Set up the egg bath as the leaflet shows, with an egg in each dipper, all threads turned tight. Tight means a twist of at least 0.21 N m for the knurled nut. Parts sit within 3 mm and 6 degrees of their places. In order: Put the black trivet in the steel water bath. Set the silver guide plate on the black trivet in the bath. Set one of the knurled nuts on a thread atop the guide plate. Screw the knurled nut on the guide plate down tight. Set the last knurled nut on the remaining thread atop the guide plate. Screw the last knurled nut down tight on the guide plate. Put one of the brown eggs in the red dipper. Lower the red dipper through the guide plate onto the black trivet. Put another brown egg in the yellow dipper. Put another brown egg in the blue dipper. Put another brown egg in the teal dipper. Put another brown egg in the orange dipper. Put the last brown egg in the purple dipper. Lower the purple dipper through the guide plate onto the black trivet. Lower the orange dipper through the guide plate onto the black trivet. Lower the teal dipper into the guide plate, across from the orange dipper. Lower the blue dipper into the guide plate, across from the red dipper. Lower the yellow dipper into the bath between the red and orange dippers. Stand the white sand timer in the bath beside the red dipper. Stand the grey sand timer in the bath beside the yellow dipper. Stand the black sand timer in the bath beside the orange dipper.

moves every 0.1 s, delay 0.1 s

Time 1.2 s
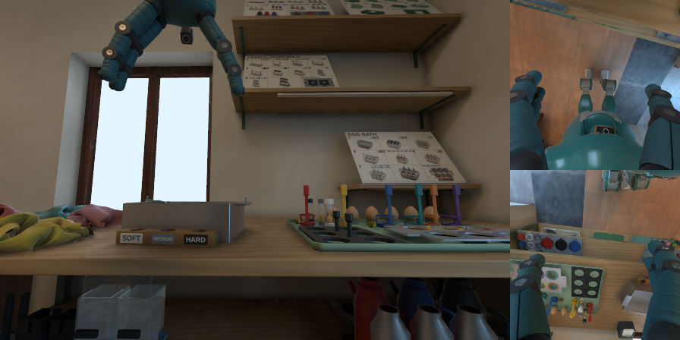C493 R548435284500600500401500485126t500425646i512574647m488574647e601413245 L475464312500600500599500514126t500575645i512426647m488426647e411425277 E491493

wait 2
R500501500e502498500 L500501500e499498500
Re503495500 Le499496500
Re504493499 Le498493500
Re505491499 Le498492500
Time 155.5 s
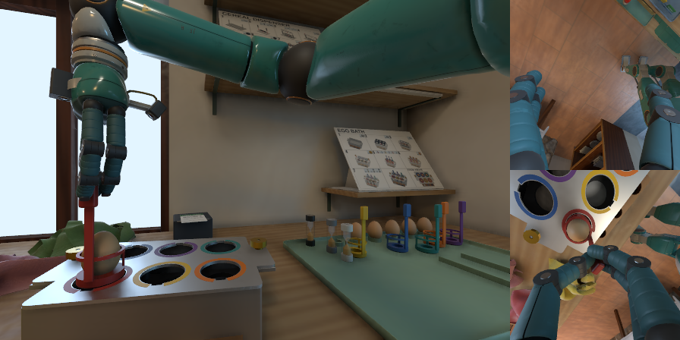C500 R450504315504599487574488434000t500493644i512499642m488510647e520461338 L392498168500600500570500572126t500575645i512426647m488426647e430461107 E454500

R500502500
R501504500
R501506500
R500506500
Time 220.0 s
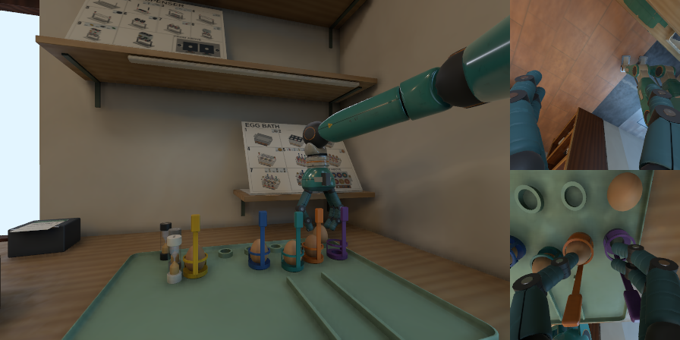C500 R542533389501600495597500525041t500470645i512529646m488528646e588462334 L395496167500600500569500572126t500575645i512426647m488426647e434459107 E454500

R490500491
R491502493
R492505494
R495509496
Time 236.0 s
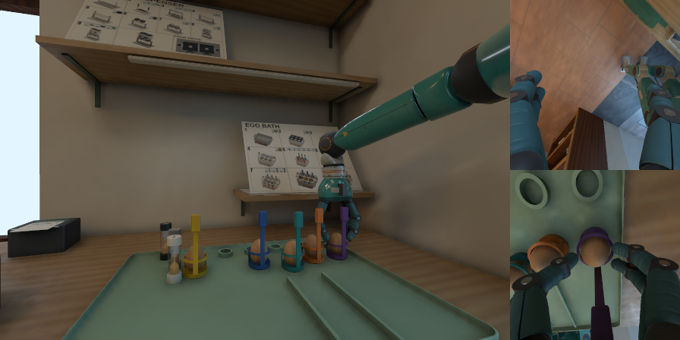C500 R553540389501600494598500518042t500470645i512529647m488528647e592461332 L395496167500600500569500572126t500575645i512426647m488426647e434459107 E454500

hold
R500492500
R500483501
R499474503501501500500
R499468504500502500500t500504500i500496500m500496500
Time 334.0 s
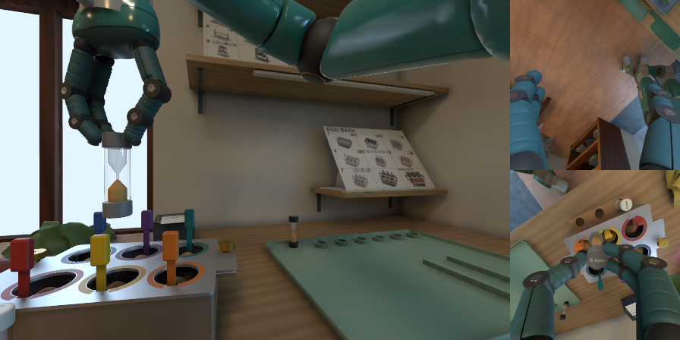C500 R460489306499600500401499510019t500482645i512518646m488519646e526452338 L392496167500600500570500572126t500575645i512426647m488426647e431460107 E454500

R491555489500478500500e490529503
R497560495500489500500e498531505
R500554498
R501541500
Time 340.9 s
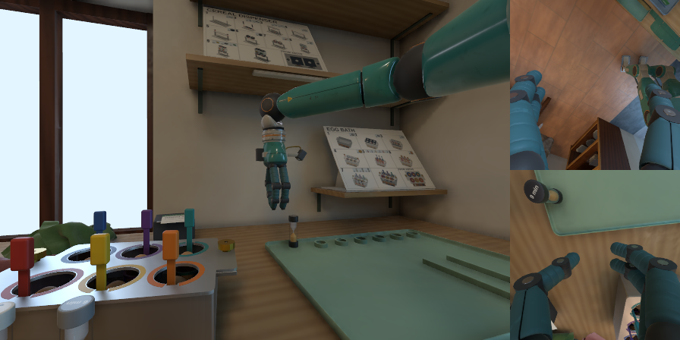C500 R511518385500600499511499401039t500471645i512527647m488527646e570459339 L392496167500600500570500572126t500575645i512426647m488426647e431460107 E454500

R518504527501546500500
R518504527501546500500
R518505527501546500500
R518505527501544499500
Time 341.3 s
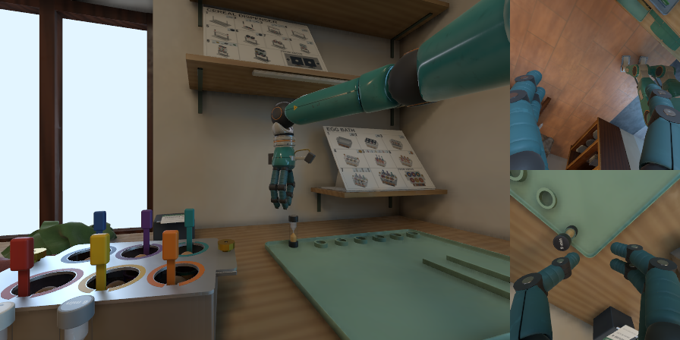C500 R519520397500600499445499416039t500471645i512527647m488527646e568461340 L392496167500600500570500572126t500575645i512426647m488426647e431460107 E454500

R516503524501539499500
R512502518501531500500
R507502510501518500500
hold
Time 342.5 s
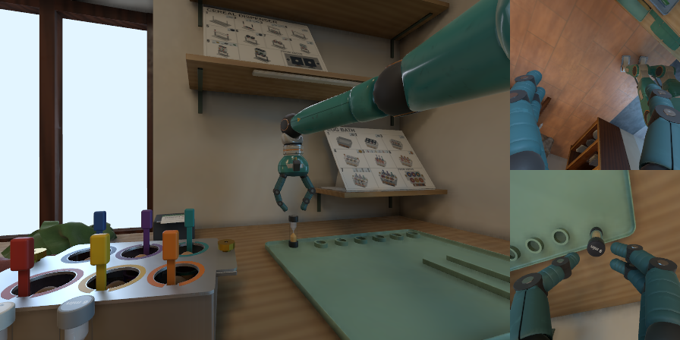C500 R526525407500600500400500508039t500471645i512527647m488527646e563464342 L392496167500600500570500572126t500575645i512426647m488426647e431460107 E454500

R500516499500524500500t500512500i500488500m500489500
R500514500501511500500
R500509500t500507500i500493500m500490500
Rt500503499i500498499m500499500
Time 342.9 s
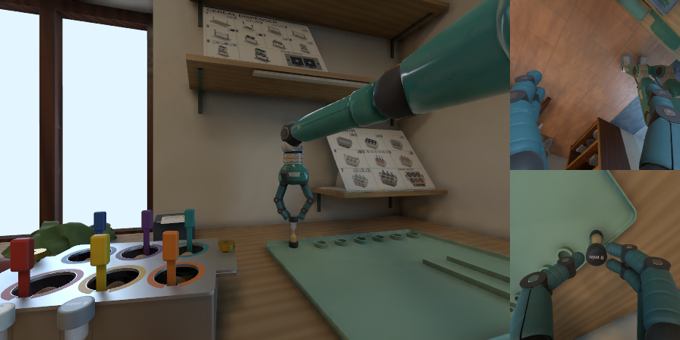C500 R526531407500600500410500545023t500480645i512519647m488520646e563466342 L392497168500600500570500572126t500575645i512426647m488426647e431460107 E454500

Rt500507497i500495498m500497499
R500502500t500512495i500491497m500493497
Rt500512495i500491497m500492497
Rt500512496i500490497m500491497
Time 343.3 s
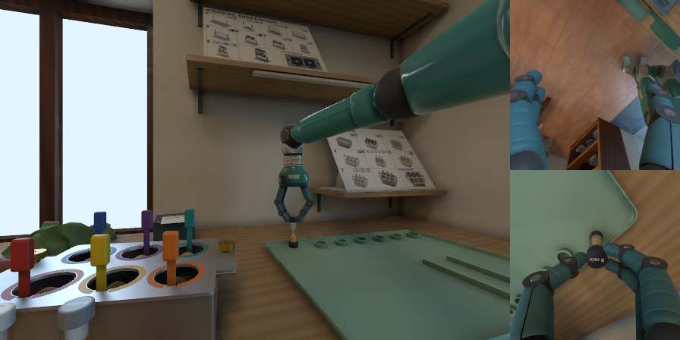C500 R526532407500600500411500545019t500482645i512518646m488518646e563466342 L392497168500600500570500572126t500575645i512426647m488426647e431460107 E454500

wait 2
R499494497499495500500
R496487494499487500500
R492484487500473500500
R490487480500461500500
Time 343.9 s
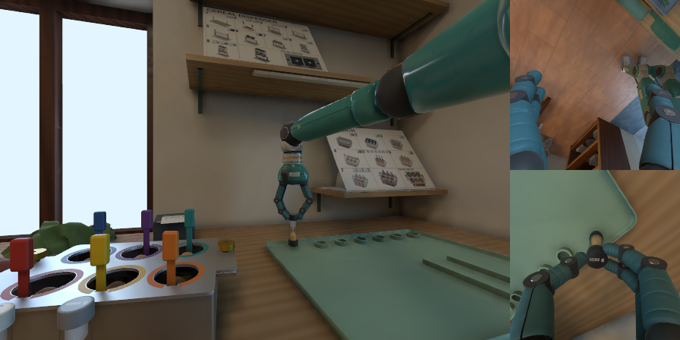C500 R525530405500600500407500537019t500482645i512518646m488518646e564465342 L392496168500600500570500572126t500575645i512426647m488426647e431460107 E454500

R488489477499455500500
R488489477499454500500
R488489477499454500500
R488489477499455500500
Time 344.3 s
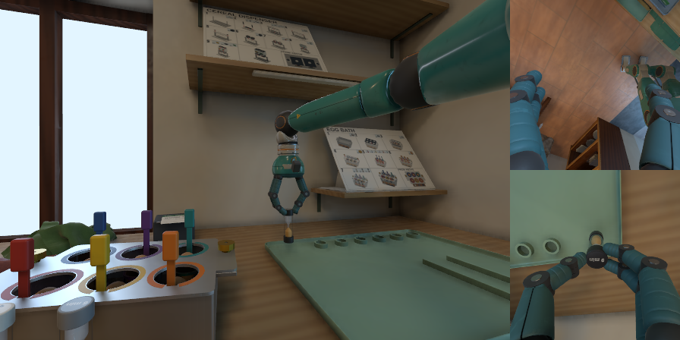C500 R521525396500600500403500475019t500482645i512518646m488518646e570461340 L392497168500600500569500572126t500575645i512426647m488426647e431460107 E454500

R487490477499455501500
R487489477499454500500
R488489477499454500500e503494496
R488489477499454500500e504492496
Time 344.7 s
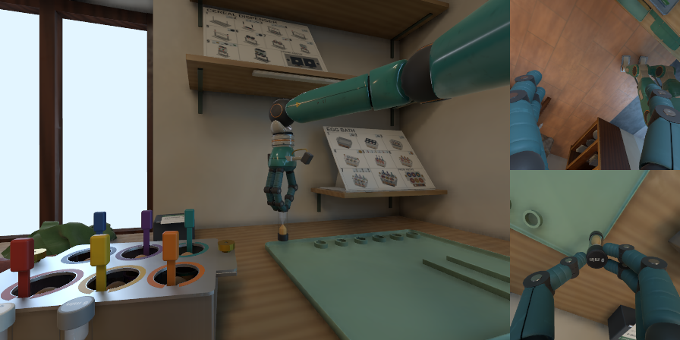C500 R515520386500600500440500420019t500482645i512518646m488518646e573459338 L392497167500600500570500572126t500575645i512426647m488426647e431460107 E454500

R488490477499454500500
R488490477499454500500
R488489478499455500500
R488489478499455500500
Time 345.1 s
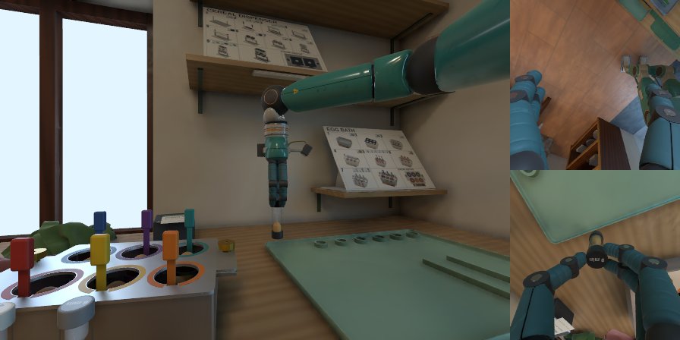C500 R510515376500600500505500400019t500482645i512518646m488518646e574457337 L392496168500600500570500572126t500575645i512426647m488426647e431460107 E454500

R487489477499454500500
R487489477499454500500
R487490477499454500500
R488489477499454500500e494496501
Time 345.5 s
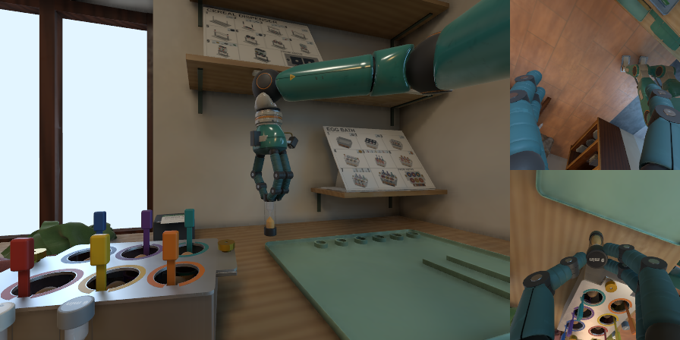C500 R505511366500600500566500425019t500482645i512518646m488518646e574456337 L392496167500600500570500572126t500575645i512426647m488426647e431460107 E454500

R488489477499454500500e495494500
R488489477499455500500
R488491476499455499500
R487489477500454500500
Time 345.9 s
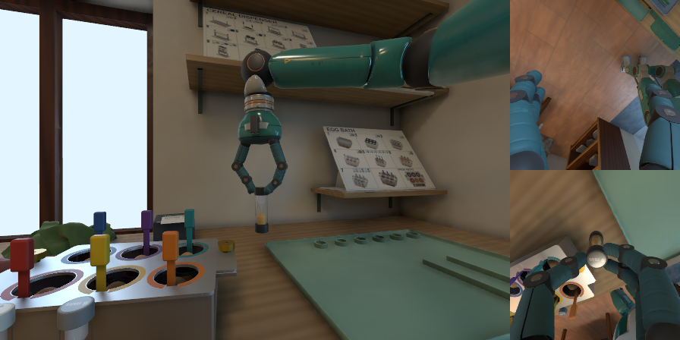C500 R500506356501600499599499483019t500482645i512518646m488518646e572455338 L392497167500600500570500572126t500575645i512426647m488426647e431460107 E454500

R487489477499454500500
R488489477499454500500
R488490477499454500500
R487489477499455500500
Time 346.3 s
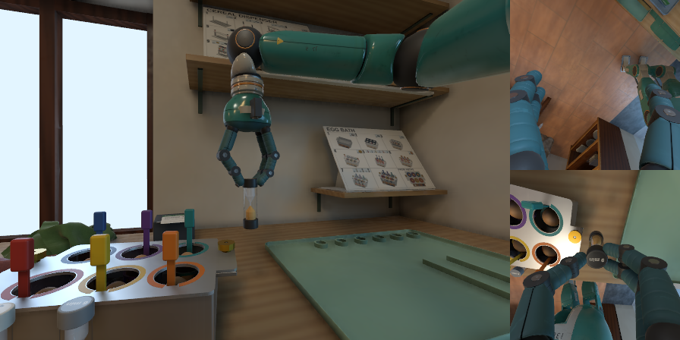C500 R495501346501600500587499550019t500482645i512518646m488518646e568454339 L392496167500600500570500572126t500575645i512426647m488426647e431460107 E454500

R487489477500455500500e487497503
R488489477500454500500e487495502
R488489477499454500500e486496502
R488490477499455500500
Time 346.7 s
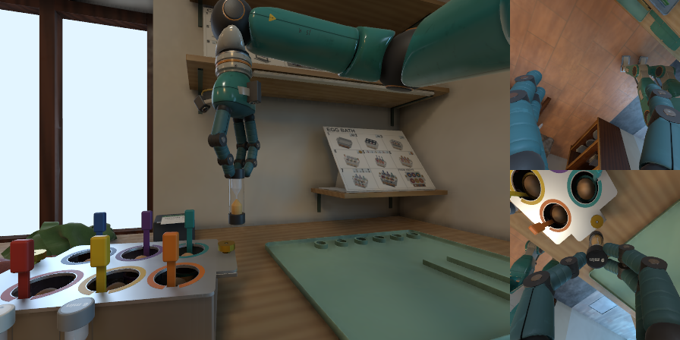C500 R490497336501600501536499593019t500482645i512518646m488518646e562454340 L392497167500600500569500572126t500575645i512426647m488426647e431460107 E454500

R488489478499455500500
R488489477499454500500
R488490477500454500500
R487490477500454500500e481497501
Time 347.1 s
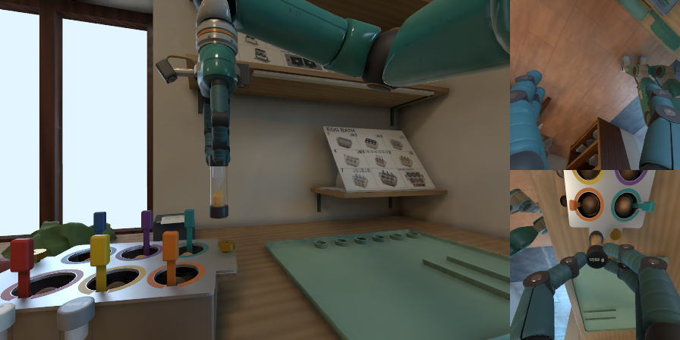C500 R485492326500600501469500595019t500482645i512518646m488518646e555453341 L392497167500600500570500572126t500575645i512426647m488426647e431460107 E454500

R487490477500454500500
R488492477499454500500e481495499
R488495477499455500500e483493498
R488501477500455500500e482498499
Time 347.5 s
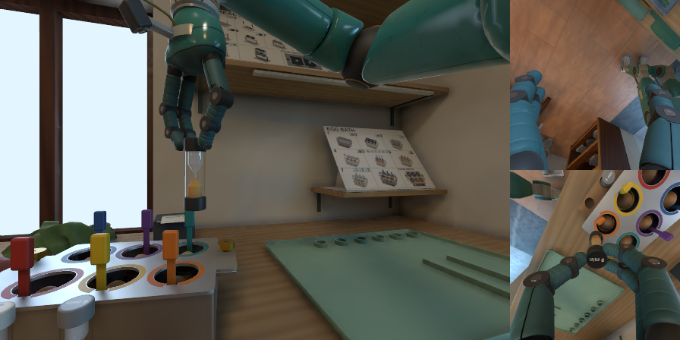C500 R479488316500600501416499554019t500482645i512518646m488518646e546452341 L392496168500600500570500572126t500575645i512426647m488426647e431460107 E454500

R488512478500455500500e481507501
R489524479499458500500
R492541485499469500500
R496554491500481501500
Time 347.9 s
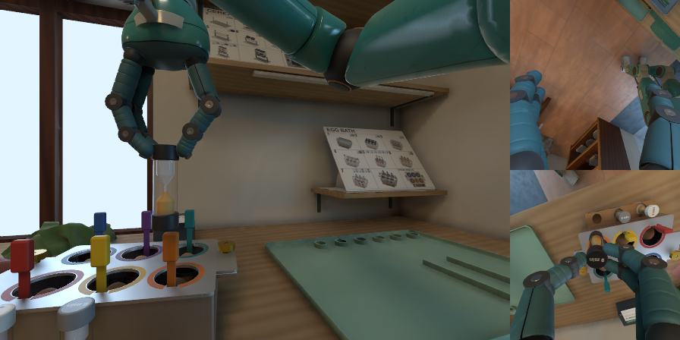C500 R474493307499600500400499492019t500482645i512518646m488518646e538454341 L392497167500600500569500572126t500575645i512426647m488426647e431460107 E454500

R499558496500492501500
R500553498e502524504
R501540499
R501527500500500500500
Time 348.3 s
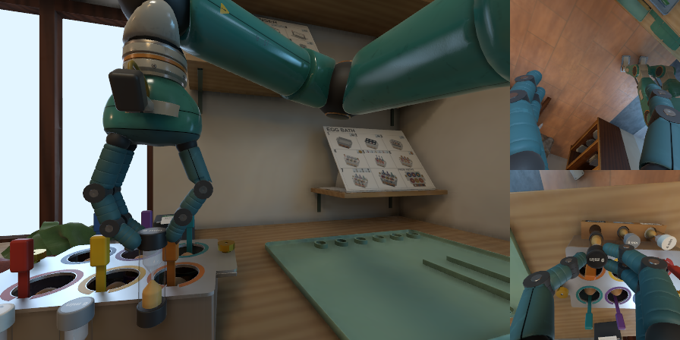C500 R473516304499600500403499475019t500482645i512518646m488518646e537466343 L392497167500600500570500572126t500575645i512426647m488426647e431460107 E454500

R500512500
R500504500
hold
hold
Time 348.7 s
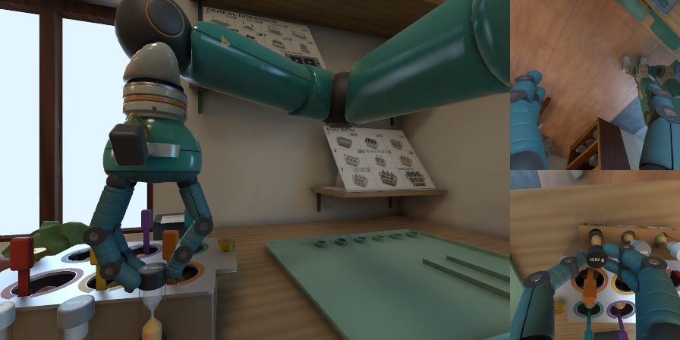C500 R473523304499600500403499475019t500482645i512518646m488518646e537469344 L392496167500600500569500572126t500575645i512426647m488426647e431460107 E454500

R500504500500500499500
R500508500
R500511500500500499500
R500511500
R500512500
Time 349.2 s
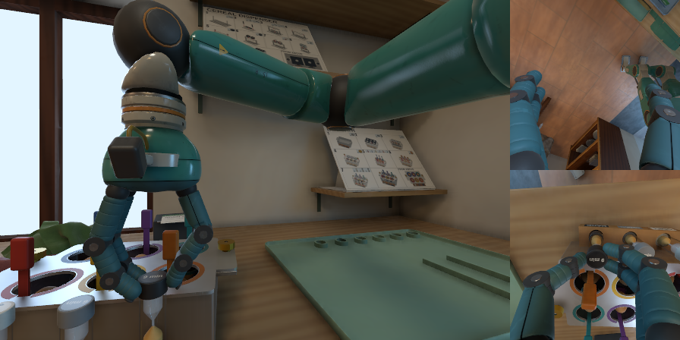C500 R473526304500600500403500475019t500482645i512518646m488518646e537471344 L392496168500600500570500572126t500575645i512426647m488426647e431460107 E454500

R500511500
R500507500
R500503500
hold
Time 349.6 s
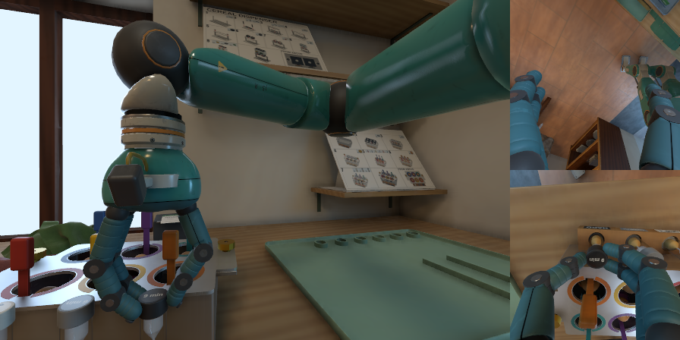C500 R473530304500600500403500475019t500482645i512518646m488518646e537473344 L392496168500600500570500572126t500575645i512426647m488426647e431460107 E454500

hold
Rt500509497i500493498m500493498
Rt500503499i500498499m500498499
Rt500499500i500501500m500501500
Rt500498500i500502500m500502500
Rt500497500i500503500m500503500
Rt500496500i500504500m500504500
Rt500493500i500506500m500507500
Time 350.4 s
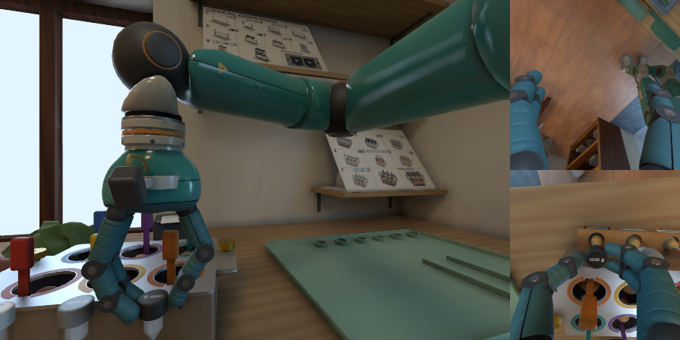C500 R473530304500600500403500475025t500479645i512521646m488521646e537473344 L392496168500600500570500572126t500575645i512426647m488426647e431460107 E454500

Rm500504500
hold
hold
hold
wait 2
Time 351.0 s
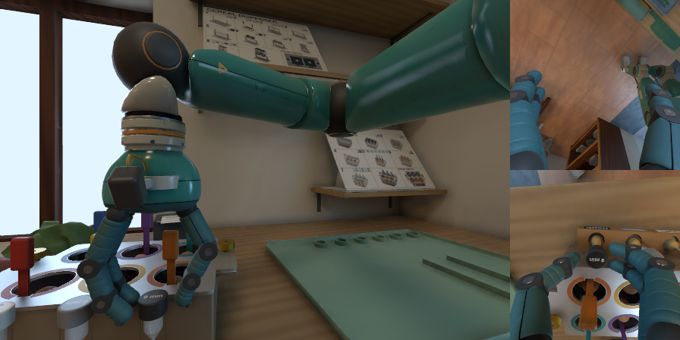C500 R473530304500600500403500475036t500473645i512526647m488525646e537473344 L392496168500600500570500572126t500575645i512426647m488426647e431460107 E454500

hold
R500491500
R500480501
R499469500
R498462498t500495500i500505500m500505500
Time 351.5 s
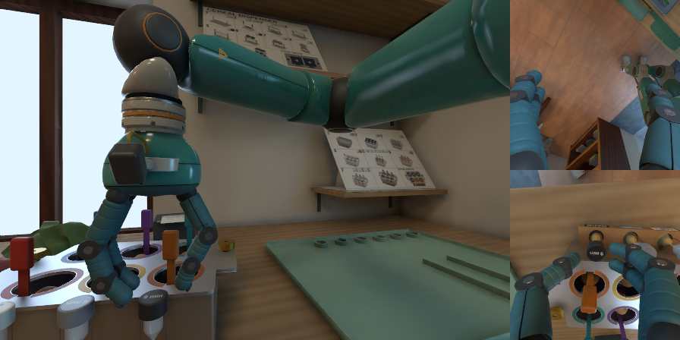C500 R473525304500600500403500475036t500473645i512526647m488525646e537471344 L392496167500600500570500572126t500575645i512426647m488426647e431460107 E454500

R494457493500502500500t500487500i500513500m500514500e489475495
R489454487500503500500t500479500i500521500m500521500
R486452482500504499500t500475500i500526500m500526500
R486454479500504499500i500519500
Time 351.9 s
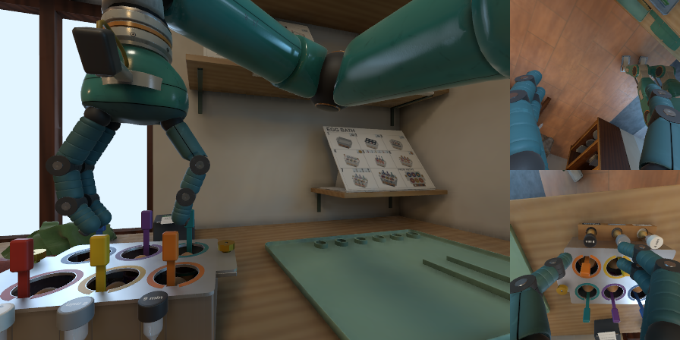C500 R470506300500600500403500478065t500458646i512540647m488540647e533462342 L392497167500600500570500572126t500575645i512426647m488426647e431460107 E454500

R486455479500504500500
R487459481500504500500
R490468486500503500500e484478488
R493479490500502500500e492481491
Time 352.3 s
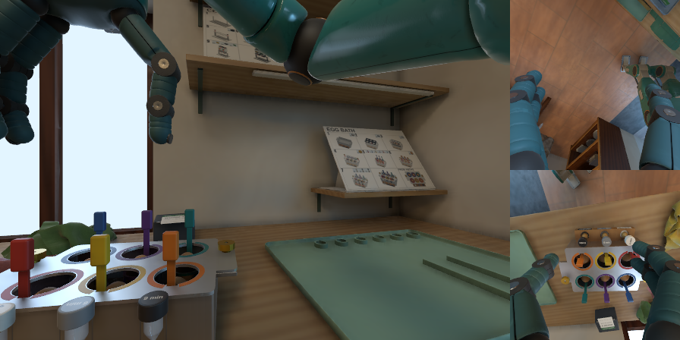C500 R465487292500600500401500483094t500444645i512555647m488555646e522452337 L392497167500600500570500572126t500575645i512426647m488426647e431460107 E454500

R496489495e498487495
hold
hold
hold
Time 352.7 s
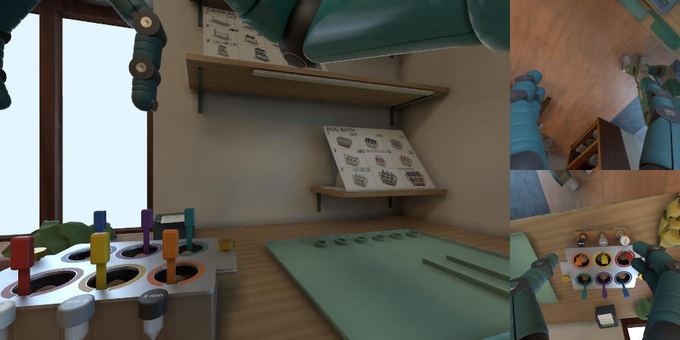C500 R463483290500600500401500485095t500444645i512555647m488555646e519446334 L392496168500600500570500572126t500575645i512426647m488426647e431460107 E454500

R496504507500502501500
R491509514500504502500
R486514524499506503500
R482517531499508505500
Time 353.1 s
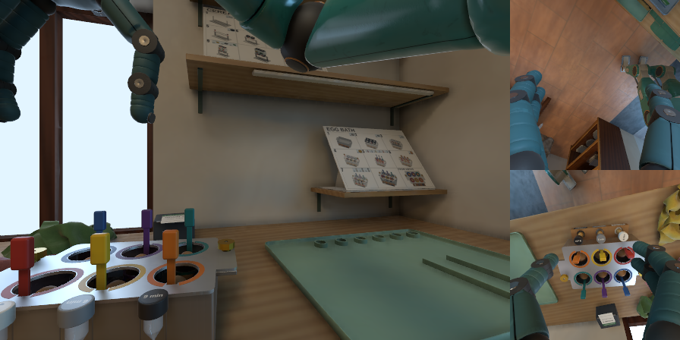C500 R461485294498600500401498488095t500444645i512555647m488555646e520447335 L392496168500600500569500572126t500575645i512426647m488426647e431460107 E454500

R480519536500509505500
R479520536500509505500
R478520536501509506500
R478520536501509506500e505511504
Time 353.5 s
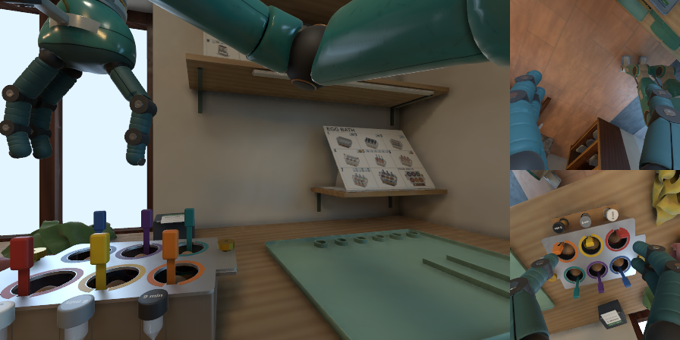C500 R451494309491600499400491502095t500444645i512555647m488555646e523454338 L392496167500600500570500572126t500575645i512426647m488426647e431460107 E454500

R480521535501509505500e503510503
R483522531501508505500
R488526521501506504500
R493527511
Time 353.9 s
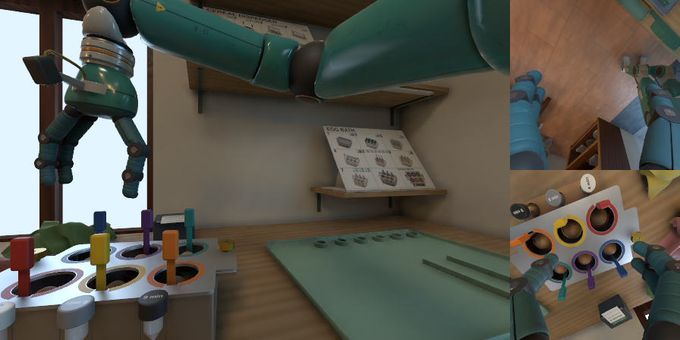C500 R443503323484599502402484514095t500444645i512555647m488555646e523459339 L392496168500600500570500572126t500575645i512426647m488426647e431460107 E454500

R497529504
R499529501
R500530499
R501530499
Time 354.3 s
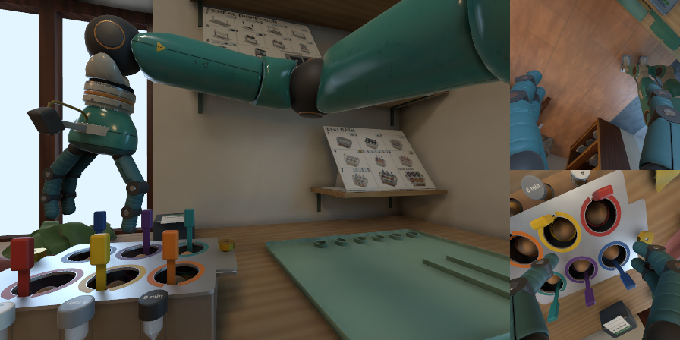C500 R442515325483599503403483515095t500444645i512555647m488555646e524465340 L392496168500600500570500572126t500575645i512426647m488426647e431460107 E454500

R501526500
R500520500
R500512500
hold
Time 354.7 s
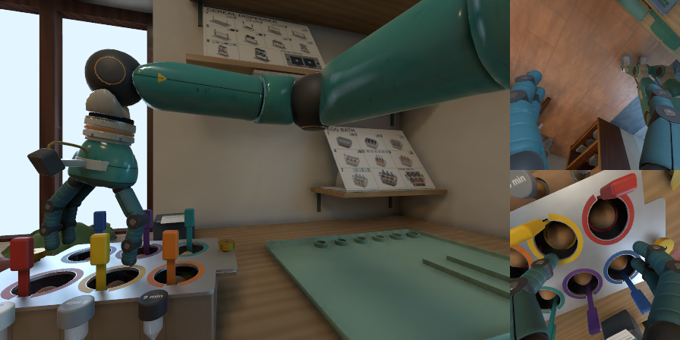C500 R442526325483599503403483515095t500444645i512555647m488555646e524471341 L392496167500600500570500572126t500575645i512426647m488426647e431460107 E454500

hold
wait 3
R500502500
R500504500
R500506499
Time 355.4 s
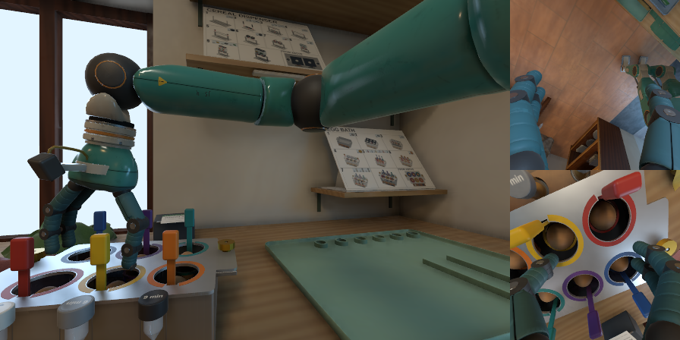C500 R442526325483598503403483515095t500444645i512555647m488555646e524472341 L392496167500600500570500572126t500575645i512426647m488426647e431460107 E454500

R499506499
R499506499
R499505499
R499504499
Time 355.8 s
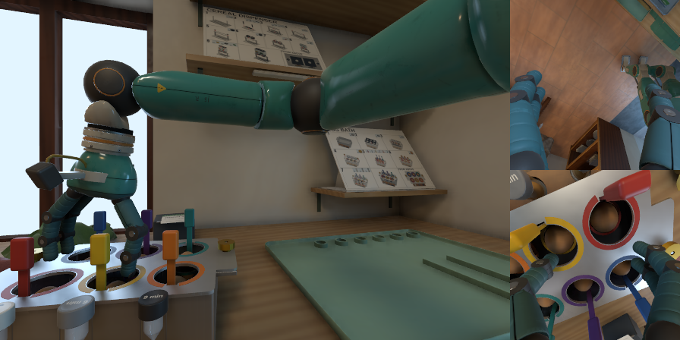C500 R441529324483599503403483515095t500444645i512555647m488555646e524473341 L392496167500600500570500572126t500575645i512426647m488426647e431460107 E454500

R499502498
R499500498
R499499498
R498499498
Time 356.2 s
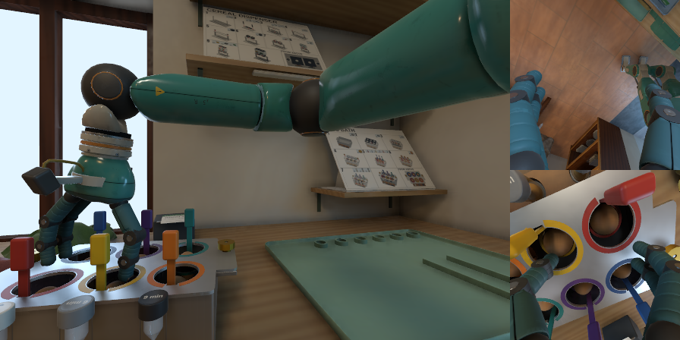C500 R441530324483599503403483515095t500444645i512555647m488555646e523473341 L392496168500600500570500572126t500575645i512426647m488426647e431460107 E454500

R498499498
R498499498
R499499498
hold
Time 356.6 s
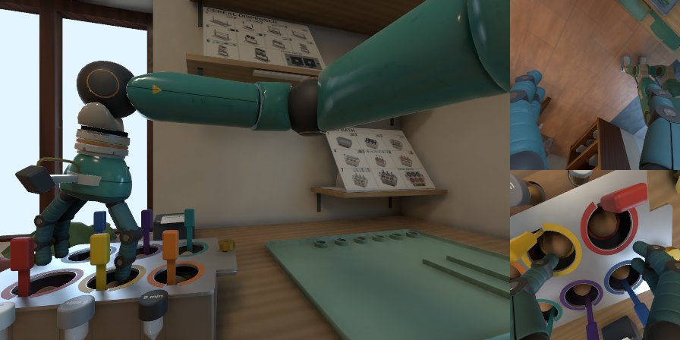C500 R440529323483599503403483515095t500443645i512555647m488555646e523473341 L392496168500600500570500572126t500575645i512426647m488426647e431460107 E454500

hold
hold
R500494500
R501488501
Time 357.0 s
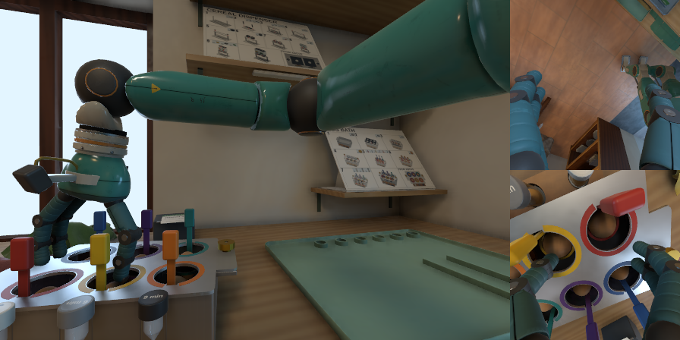C500 R440529323483599503403483515095t500443645i512555647m488555646e522473340 L392496168500600500570500572126t500575645i512426647m488426647e431460107 E454500

R507487502
R515491504
R522496505
R525499506
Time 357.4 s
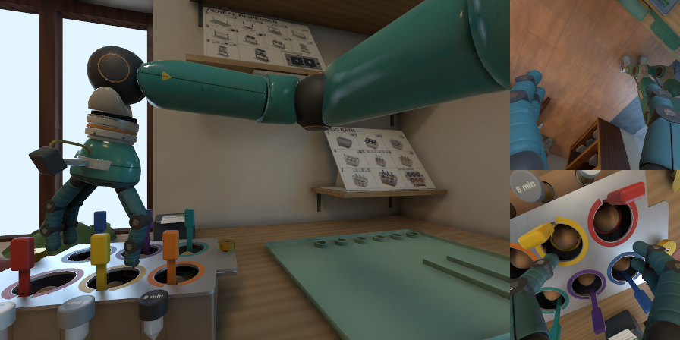C500 R445524324483598503403483515095t500443645i512555647m488555646e526471341 L392496168500600500570500572126t500575645i512426647m488426647e431460107 E454500

R524500506
R521501505
R513505503
R505508502e507499501
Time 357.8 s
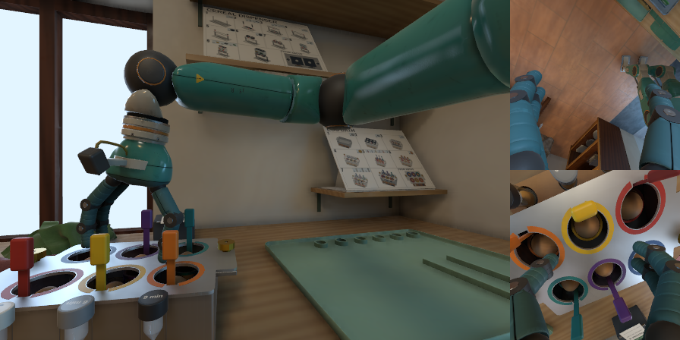C500 R454525326483598503403482515095t500443645i512555647m488555646e536470343 L392496167500600500570500572126t500575645i512426647m488426647e431460107 E454500

R502507501
hold
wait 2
R500501500
R499503500
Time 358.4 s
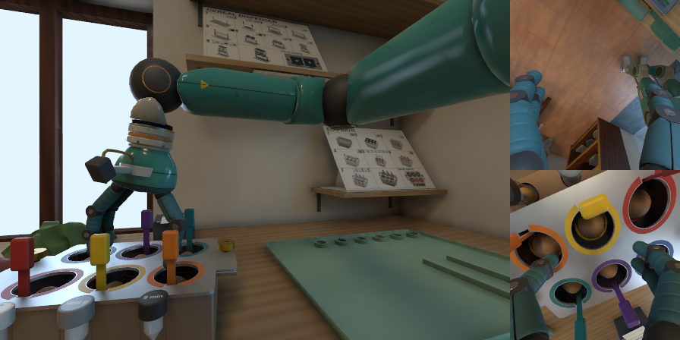C500 R455527327483599503403483515095t500443645i512555647m488555646e537470344 L392496167500600500570500572126t500575645i512426647m488426647e431460107 E454500

R499506500
R500506500
R501505499
R501503499
